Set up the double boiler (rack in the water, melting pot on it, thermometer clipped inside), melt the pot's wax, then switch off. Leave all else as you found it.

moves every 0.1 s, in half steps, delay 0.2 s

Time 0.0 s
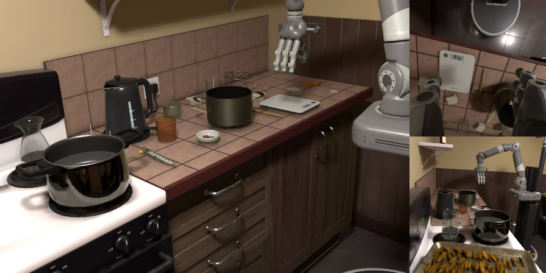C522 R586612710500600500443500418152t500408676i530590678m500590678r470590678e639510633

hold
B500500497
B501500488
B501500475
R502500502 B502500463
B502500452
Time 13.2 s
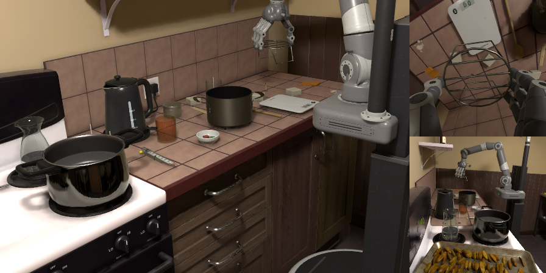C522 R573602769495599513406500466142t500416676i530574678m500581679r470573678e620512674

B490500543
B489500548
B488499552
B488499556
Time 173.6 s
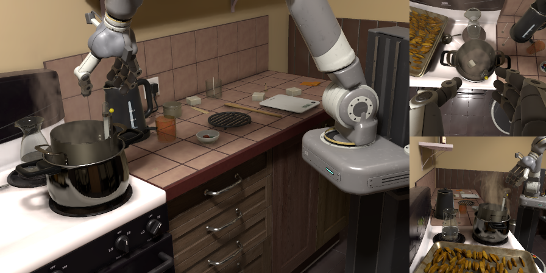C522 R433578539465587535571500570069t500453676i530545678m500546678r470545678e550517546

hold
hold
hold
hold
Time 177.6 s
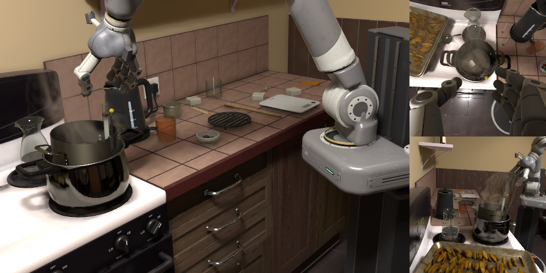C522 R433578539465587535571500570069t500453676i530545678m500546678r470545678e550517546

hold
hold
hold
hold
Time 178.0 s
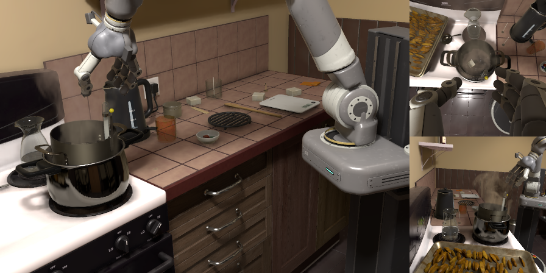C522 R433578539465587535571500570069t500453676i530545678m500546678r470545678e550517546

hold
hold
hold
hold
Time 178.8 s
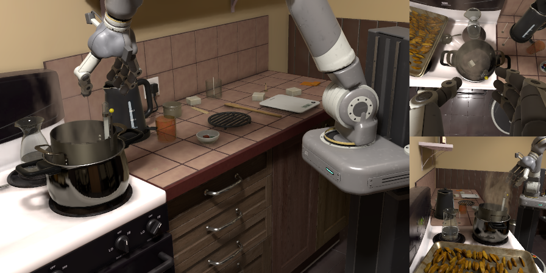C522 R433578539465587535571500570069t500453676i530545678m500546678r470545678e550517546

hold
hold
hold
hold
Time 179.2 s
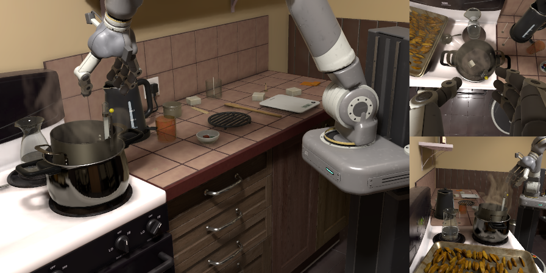C522 R433578539465587535571500570069t500453676i530545678m500546678r470545678e550517546

hold
hold
hold
hold
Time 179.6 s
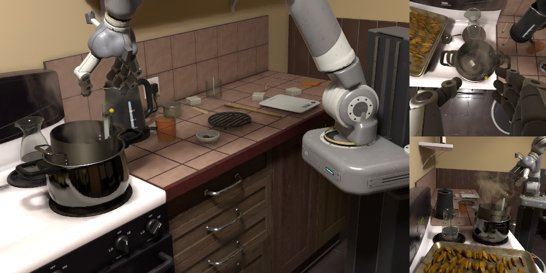C522 R433578539465587535571500570069t500453676i530545678m500546678r470545678e550517546

hold
hold
hold
hold
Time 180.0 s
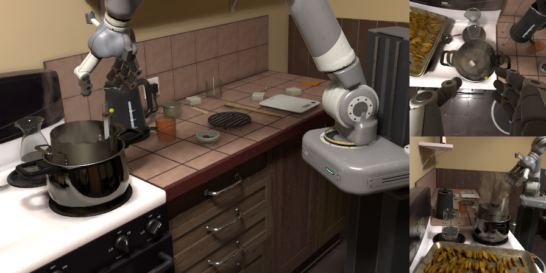C522 R433578539465587535571500570069t500453676i530545678m500546678r470545678e550517546

hold
hold
hold
hold
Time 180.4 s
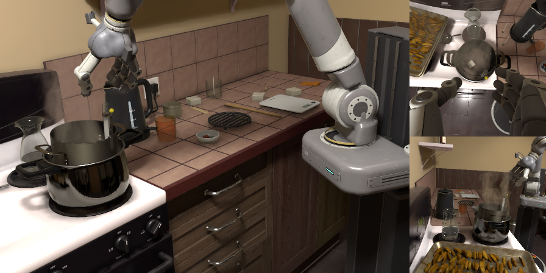C522 R433578539465587535571500570069t500453676i530545678m500546678r470545678e550517546

hold
hold
hold
hold
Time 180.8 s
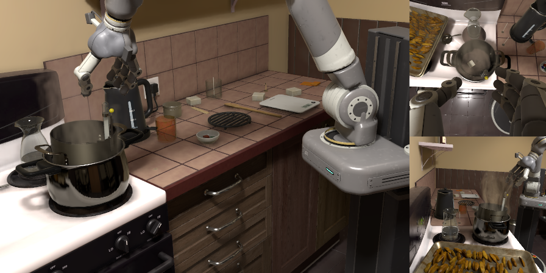C522 R433578539465587535571500570069t500453676i530545678m500546678r470545678e550517546

hold
hold
hold
hold
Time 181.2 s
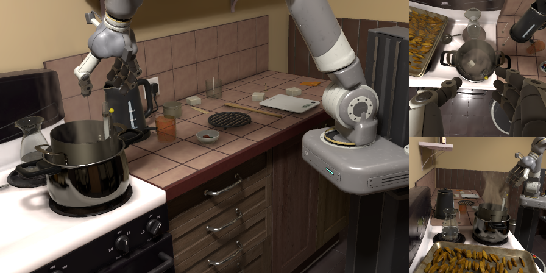C522 R433578539465587535571500570069t500453676i530545678m500546678r470545678e550517546

hold
hold
hold
hold
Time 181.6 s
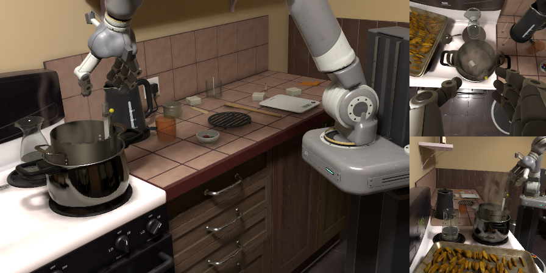C522 R433578539465587535571500570069t500453676i530545678m500546678r470545678e550517546

hold
hold
hold
hold
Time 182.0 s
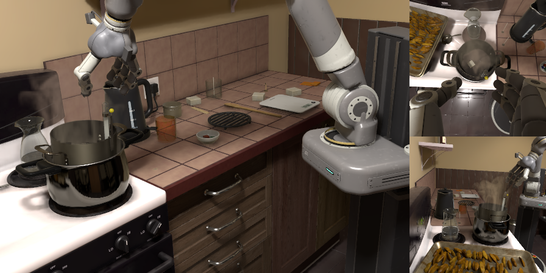C522 R433578539465587535571500570069t500453676i530545678m500546678r470545678e550517546

hold
hold
hold
hold
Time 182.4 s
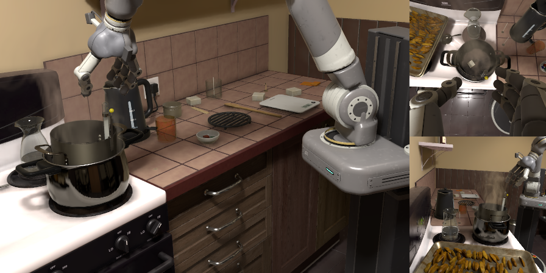C522 R433578539465587535571500570069t500453676i530545678m500546678r470545678e550517546

hold
hold
hold
hold
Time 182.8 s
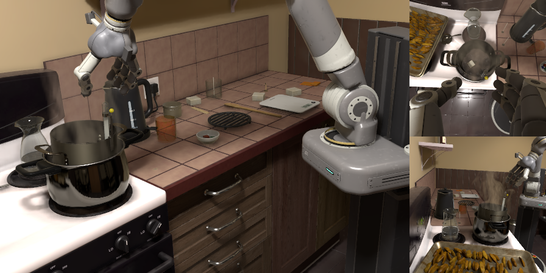C522 R433578539465587535571500570069t500453676i530545678m500546678r470545678e550517546

hold
hold
hold
hold
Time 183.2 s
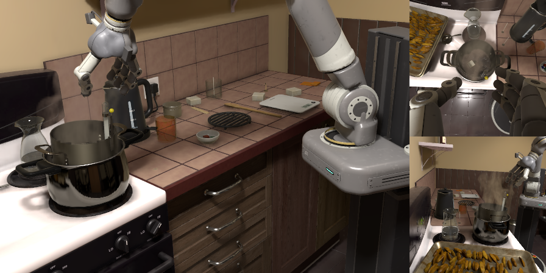C522 R433578539465587535571500570069t500453676i530545678m500546678r470545678e550517546

hold
hold
hold
hold
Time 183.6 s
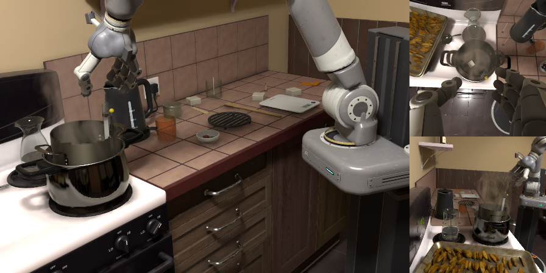C522 R433578539465587535571500570069t500453676i530545678m500546678r470545678e550517546

hold
hold
hold
hold
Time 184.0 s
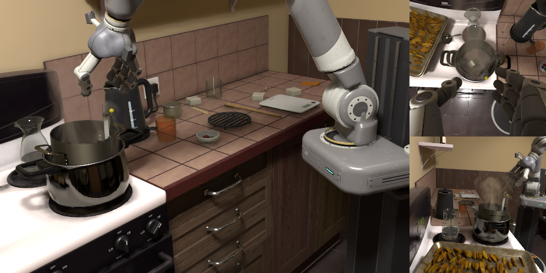C522 R433578539465587535571500570069t500453676i530545678m500546678r470545678e550517546

hold
hold
hold
hold
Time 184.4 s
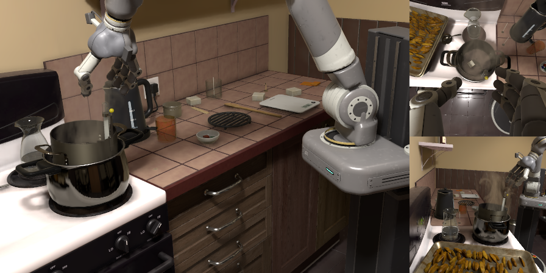C522 R433578539465587535571500570069t500453676i530545678m500546678r470545678e550517546

hold
hold
hold
hold
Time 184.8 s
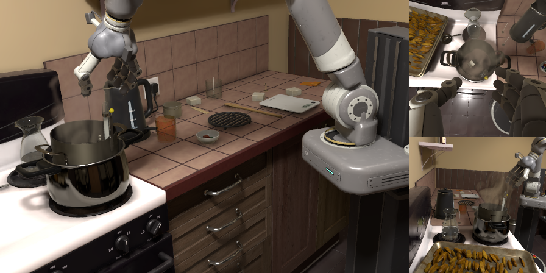C522 R433578539465587535571500570069t500453676i530545678m500546678r470545678e550517546

hold
hold
hold
hold
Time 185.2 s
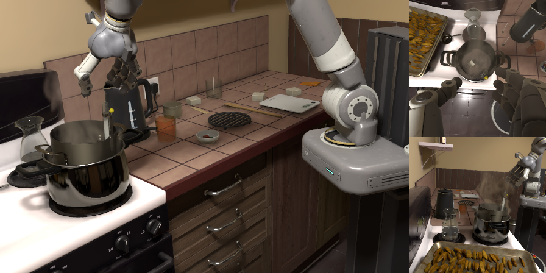C522 R433578539465587535571500570069t500453676i530545678m500546678r470545678e550517546

hold
hold
hold
hold
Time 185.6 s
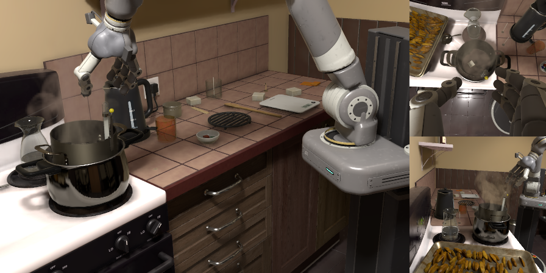C522 R433578539465587535571500570069t500453676i530545678m500546678r470545678e550517546

hold
hold
hold
hold
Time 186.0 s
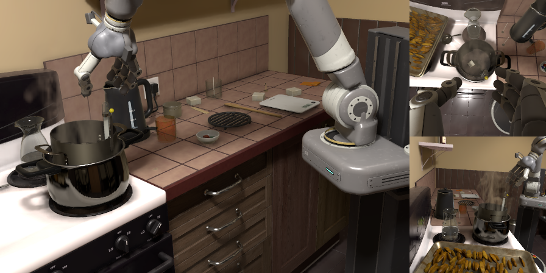C522 R433578539465587535571500570069t500453676i530545678m500546678r470545678e550517546

hold
hold
hold
hold
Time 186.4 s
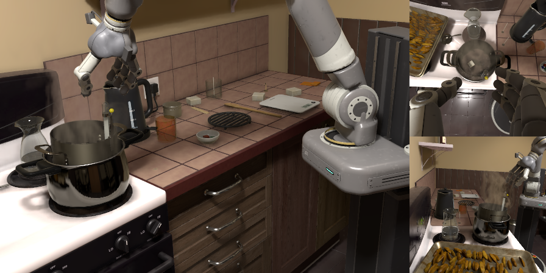C522 R433578539465587535571500570069t500453676i530545678m500546678r470545678e550517546

hold
hold
hold
hold
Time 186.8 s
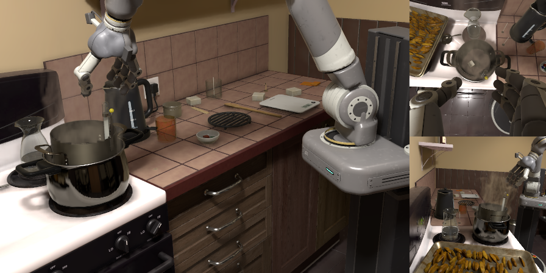C522 R433578539465587535571500570069t500453676i530545678m500546678r470545678e550517546

hold
hold
hold
hold
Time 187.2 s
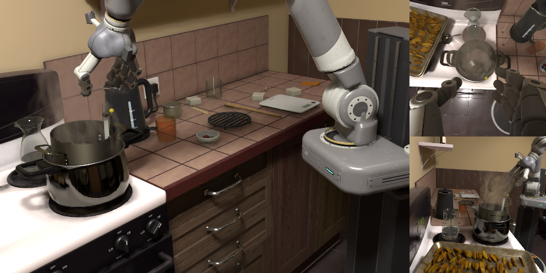C522 R433578539465587535571500570069t500453676i530545678m500546678r470545678e550517546

hold
hold
hold
hold
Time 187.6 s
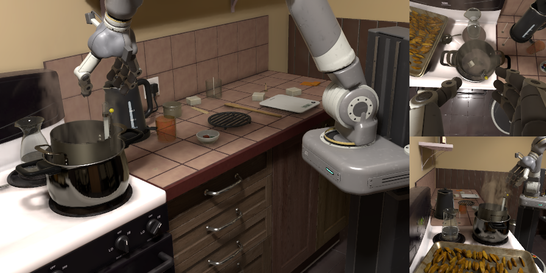C522 R433578539465587535571500570069t500453676i530545678m500546678r470545678e550517546

hold
hold
hold
hold
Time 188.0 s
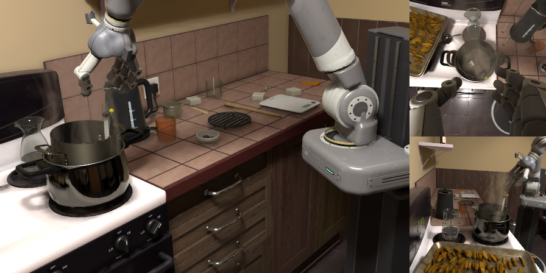C522 R433578539465587535571500570069t500453676i530545678m500546678r470545678e550517546

hold
hold
hold
hold
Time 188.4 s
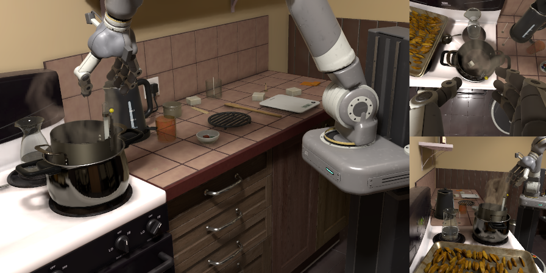C522 R433578539465587535571500570069t500453676i530545678m500546678r470545678e550517546

hold
hold
hold
hold
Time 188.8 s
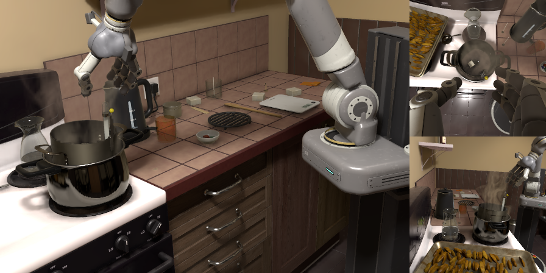C522 R433578539465587535571500570069t500453676i530545678m500546678r470545678e550517546

hold
hold
hold
hold
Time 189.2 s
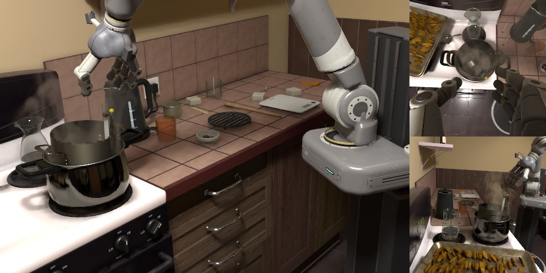C522 R433578539465587535571500570069t500453676i530545678m500546678r470545678e550517546

hold
hold
hold
hold
